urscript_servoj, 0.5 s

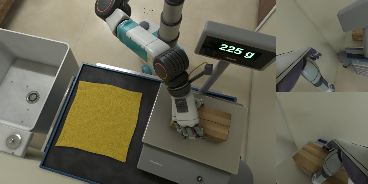R joints 53 52 -35 77 53 -58 60, 681 -399 166, 34 45 -83, 79 -61 -1, 86, tips 15 -6 122, 22 97 121, 4 93 123, -12 91 120, -28 104 97. L joints 101 13 -71 92 63 -102 72, 531 -57 359, 0 0 -100, -100 0 0, 93, tips 15 10 122, 21 -103 119, 4 -105 123, -13 -106 119, -28 -101 98. Torso joints 529. Camera 709 -619 786, -32 15 -94, 50 87 -4
servoj([0.9203, 0.9122, -0.6134, 1.3391, 0.9302, -1.0111, 1.0554]) # right
rq_move(20) # right
set_thumb([0.015, -0.006, 0.122]) # right
set_index([0.022, 0.097, 0.121]) # right
set_middle([0.004, 0.093, 0.123]) # right
set_ring([-0.012, 0.091, 0.120]) # right
set_little([-0.028, 0.104, 0.097]) # right
servoj([1.7560, 0.2281, -1.2350, 1.6077, 1.1054, -1.7846, 1.2505]) # left
rq_move(0) # left
set_thumb([0.015, 0.010, 0.122]) # left
set_index([0.021, -0.103, 0.119]) # left
set_middle([0.004, -0.105, 0.123]) # left
set_ring([-0.013, -0.106, 0.119]) # left
set_little([-0.028, -0.101, 0.098]) # left
set_torso([0.529])

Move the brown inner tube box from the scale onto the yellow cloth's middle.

servoj([0.9858, 0.9148, -0.6007, 1.3485, 0.9446, -1.0913, 1.0471]) # right
rq_move(60) # right
set_thumb([0.016, 0.019, 0.124]) # right
set_index([0.021, 0.086, 0.124]) # right
set_middle([0.004, 0.086, 0.123]) # right
set_ring([-0.012, 0.090, 0.120]) # right
set_little([-0.028, 0.101, 0.098]) # right
servoj([1.7561, 0.2270, -1.2354, 1.6066, 1.1051, -1.7845, 1.2504]) # left
